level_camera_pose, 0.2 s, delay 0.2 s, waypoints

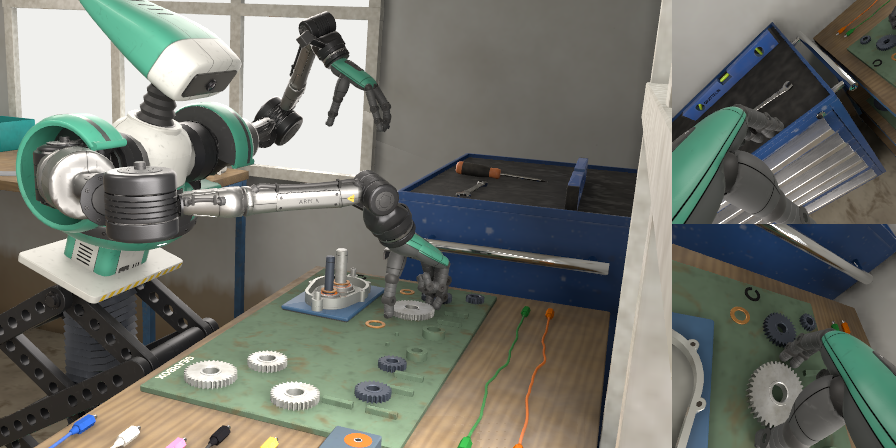R 141 399 1153, 0 100 0, 81 0 58, 79, tips 15 0 124, 24 94 125, 7 94 125, -10 40 66, -21 39 59. L 49 156 1608, 0 100 0, -92 0 39, 96, tips 15 12 123, 21 -106 124, 4 -106 125, -13 -107 122, -28 -104 102. Base. Camera 422, 1 23 97, 100 -5 0
R535600538500600500581500558079t500500500i500500500m500500500r500500500l500500500 L512539652500600500408500539096t500500500i500500500m500500500r500500500l500500500 B500500500

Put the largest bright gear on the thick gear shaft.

R535601538499600500581501558051t500511500i500489500m500489500
